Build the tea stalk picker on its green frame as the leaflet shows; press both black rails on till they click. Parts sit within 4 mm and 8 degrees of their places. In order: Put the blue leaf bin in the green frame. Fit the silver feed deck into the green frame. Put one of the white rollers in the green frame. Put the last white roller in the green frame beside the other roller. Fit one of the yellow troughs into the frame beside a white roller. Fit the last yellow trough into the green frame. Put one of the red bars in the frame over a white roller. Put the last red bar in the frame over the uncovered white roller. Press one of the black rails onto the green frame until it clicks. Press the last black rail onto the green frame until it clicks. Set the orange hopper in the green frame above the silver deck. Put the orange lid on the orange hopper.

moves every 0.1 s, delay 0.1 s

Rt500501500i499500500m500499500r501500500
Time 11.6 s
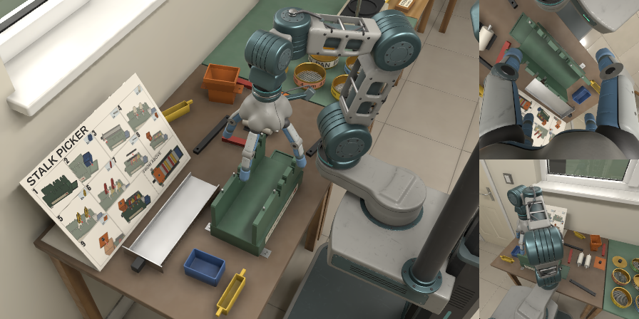C549 R511712446500600500453500412161t500407658i593500658m500593658r407500658e575656468

R497502497500502500500t500512500i488500500m500488500r512500500
R492506491500505500500e504506469
R487509486500507500500t500511499i489500499m500489499r511500499e507509449
R489509485500507500500t500511499i490500499m500490499r510500499e509509441
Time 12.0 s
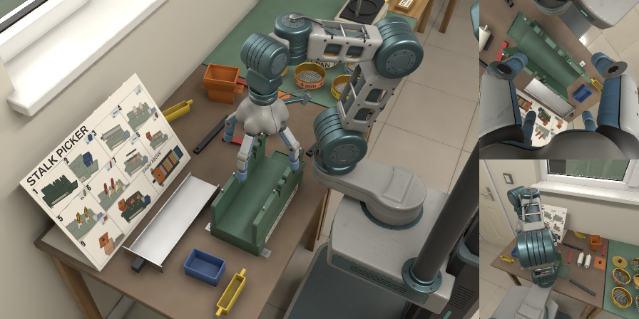C549 R507715443500600499447499415144t500419658i582500658m500582658r418500658e575657456

R493508487501507500500t500511500i489500500m500489500r511500500e506506450
R493508487501507501500t500512500i488500500m500488500r512500500e501502467
R490510484501508501500t500513500i488500500m500488500r512500500e494498482
R486515484500510501500t500512500i488500500m500488500r512500500e487495492
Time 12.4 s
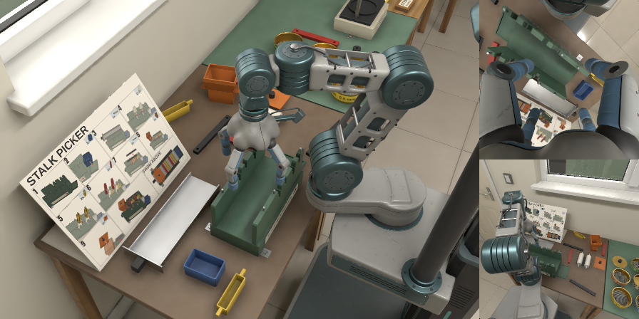C549 R503719437500600500438500421116t500434657i568500658m500568658r431500658e575658441

R484517482500510500500t500512500i488500500m500488500r512500500e484495493
R484517482500510500500t500512500i488500500m500488500r512500500
R484516482500510500500t500512500i488500500m500488500r512500500
R484516482500510501500t500512500i488500500m500488500r512500500
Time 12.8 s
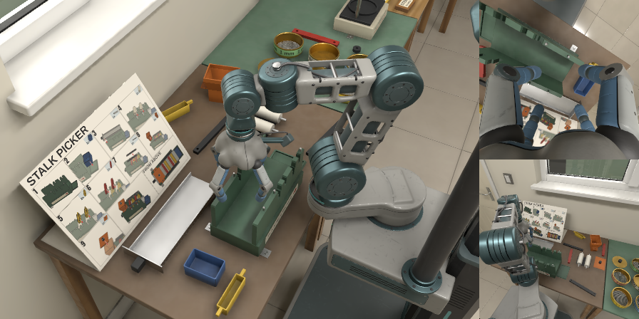C549 R496727429501600500427500432087t500449657i555500658m500555658r445500658e567656438

R484515482500510501500t500512500i488500500m500488500r512500500
R485515482500510500500t500512500i488500500m500488500r512500500
R484515482500510500500t500512500i488500500m500488500r512500500
R484515482500510501500t500512500i487500500m500487500r513500500
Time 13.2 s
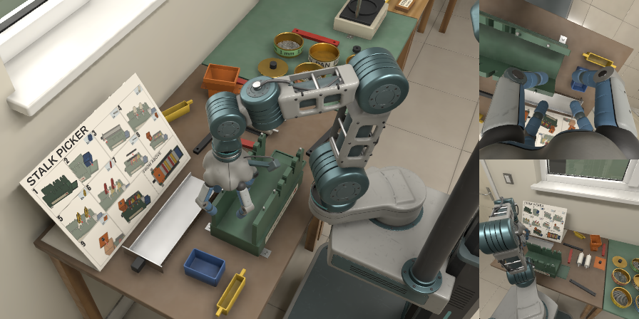C549 R490733422501600500418501442061t500462657i542500658m500542658r458500658e561655435

R484516482500510501500t500511500i487500500m500487500r513500500
R485517483500510501500t500505500i488500500m500488500r512500500
R486519484500510501500t500504500i494500500m500494500r506500500
R489522486499508500500t500501499i498500499m500498499r502500499
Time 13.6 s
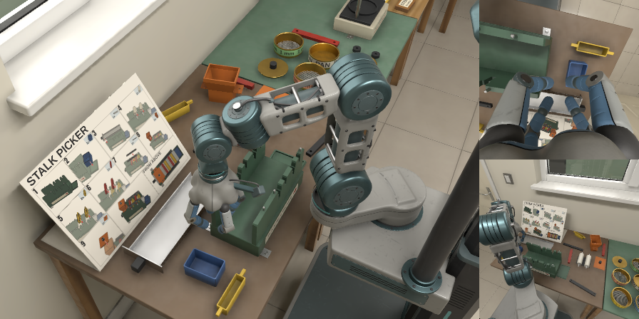C549 R483741414500600501410500457035t500474658i527500658m500527658r473500658e550654429

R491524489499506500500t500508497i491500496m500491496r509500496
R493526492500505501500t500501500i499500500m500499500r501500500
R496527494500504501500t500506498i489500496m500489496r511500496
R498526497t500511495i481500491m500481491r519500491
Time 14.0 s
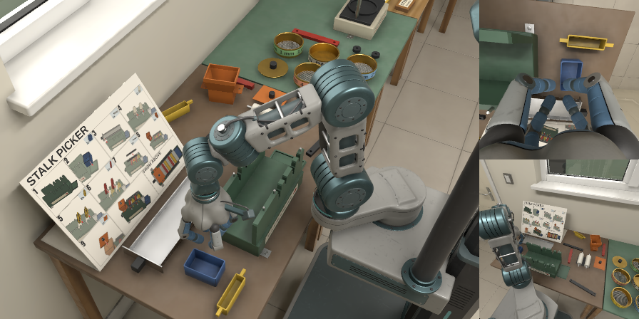C549 R479752410500600500407500464026t500478656i523500656m500523656r477500656e542655426

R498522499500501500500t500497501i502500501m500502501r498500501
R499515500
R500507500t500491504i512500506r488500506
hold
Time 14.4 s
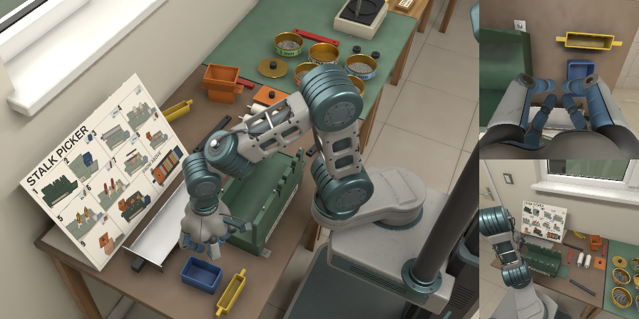C549 R479759410500600500406501465027t500476657i522500656m500522656r478500656e538656425

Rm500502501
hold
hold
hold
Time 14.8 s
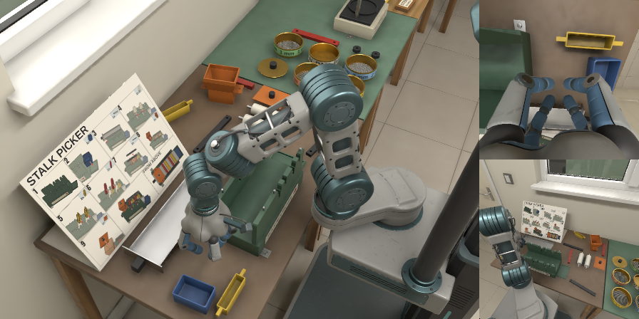C549 R479759410500600500406500465030t500475657i524500658m500524657r476500658e538656425

R497498492
R493497482
R489498469
R487500462500499500500
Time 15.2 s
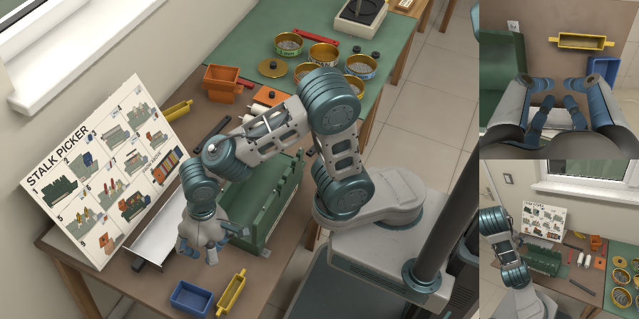C549 R476758403500600500406500465030t500475657i524500658m500524657r476500658e536657421

R489506460
R492512465
R496519479499499501500
R499523493t500505500i495500500m500496500r505500500
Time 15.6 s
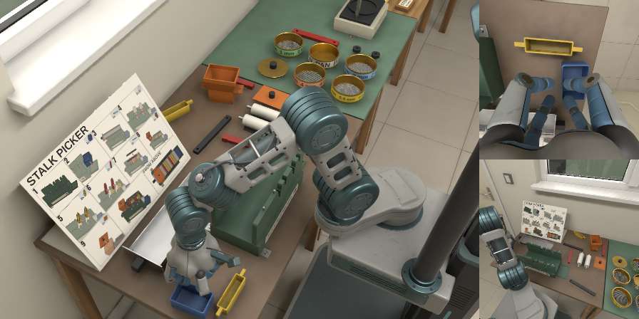C549 R472763389501600501407501464030t500475657i524500658m500524657r476500658e529661413

R500522500
R500518501t500505500i495500500m500496500r505500500
R500510501500500500500t500502499i496500498m500497499r504500498
Rt500507496i488500494m500489495r512500494
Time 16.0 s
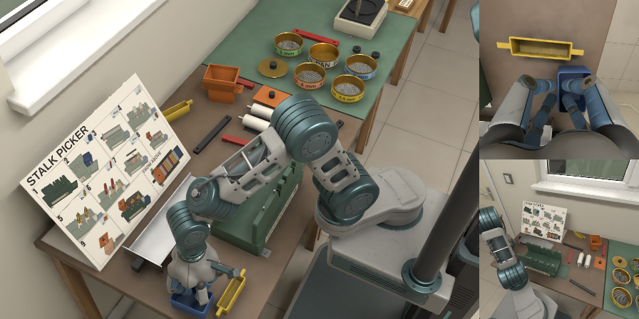C549 R472771389500600500407500464021t500481657i519500657m500520657r481500657e526663412

R500500500t500503499i496500498m500496499r504500498
Rt500506498i491500496m500491496r509500496
Rt500496502i504500502m500503502r496500502
Rt500503498i494500497m500494497r506500497
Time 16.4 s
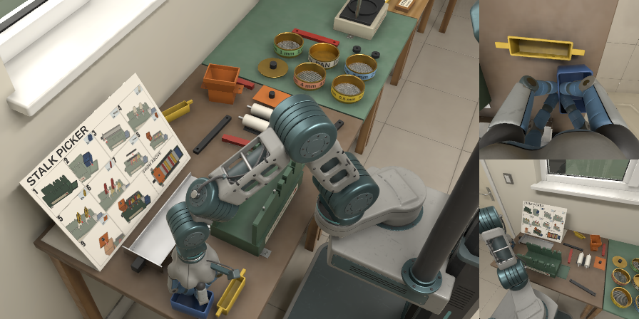C549 R472771389500600500407500464011t500485656i513500655m500514655r487500655e525663411

Rt500509494i485500491m500485491r515500491
Rt500513492i479500487m500479487r521500487
Rt500511494
Rt500509495i483500489m500482489r518500489
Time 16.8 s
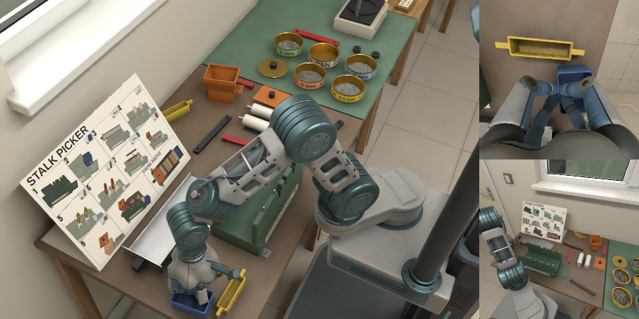C549 R472771389500600500407500464006t500487653i511500653m500512654r489500654e525663411

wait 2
R501489501
R501477501
R502463504500499500500
R504454508500498500500
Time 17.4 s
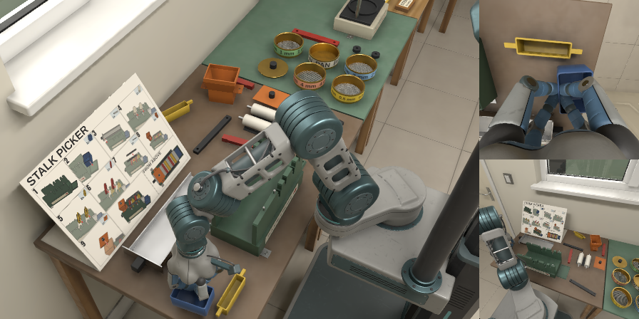C549 R473762389500600500407500463006t500487653i511500653m500512654r489500654e530660414

R509451515500497500500
R514454522500495500500e530489517
R518460529500494499500
R521466534500493499500
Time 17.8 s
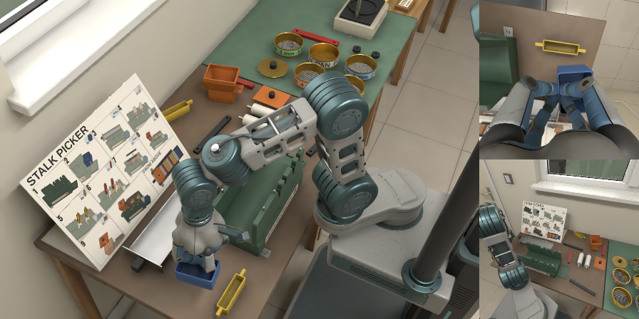C549 R478742398500600500410499457006t500487653i511500653m500512654r489500654e543655422

R524473540500492499500
R526479543501493500500
R526483545501493500500
R526487546501493499500
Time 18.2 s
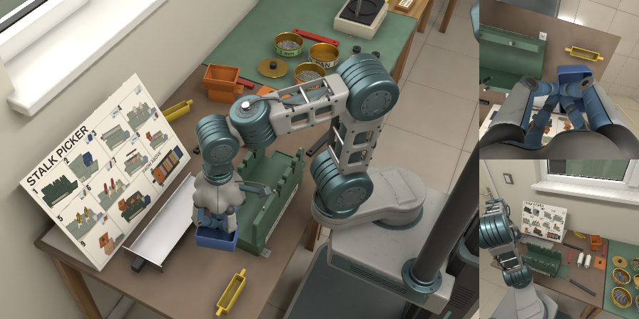C549 R489732415499600500415499447006t500487653i511500653m500512654r489500654e559654432

R526490547500494499500
R527492547500495499500
R527494548501496499500
R526495548501497499500
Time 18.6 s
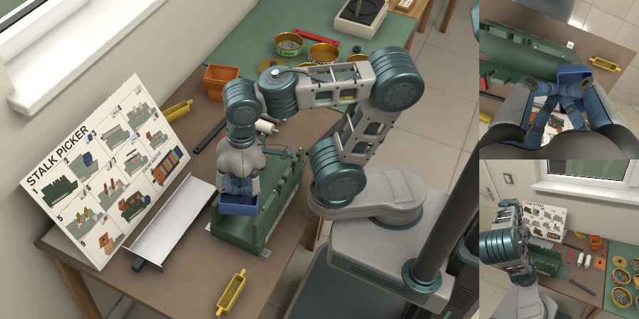C549 R500729435499600500419499441006t500487653i511500653m500512654r489500654e573657439

R526496548501498499500t500508496i482501489e524509506
R526497549500498499500
R525499548
R525500549
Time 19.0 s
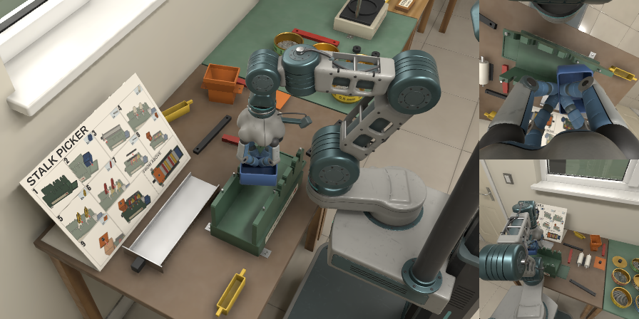C549 R512728455500600499421499439006t500487654i511500653m500512654r489500654e582661441

R525499548501501499500
R526500548501502499500
R525501549501504500500
R525502549501506500500
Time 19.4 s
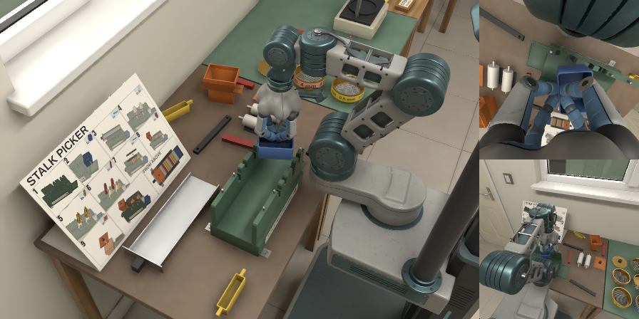C549 R523728476500600500419499441006t500487654i511500653m500512654r489500654e587664442

R524503546500510499500
R522507543500514499500i482501489r519501488
R517519533501516500500
R512529521501516500500
